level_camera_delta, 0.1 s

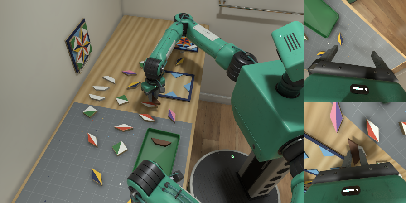R -1 903 807, 0 100 1, -81 0 -58, 24. L -18 764 234, 0 100 0, 22 0 -97, 110. Base. Camera 975, 0 76 66, 100 1 0

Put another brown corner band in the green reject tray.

R500500433500481500477 L500500500500500500500 B500500500
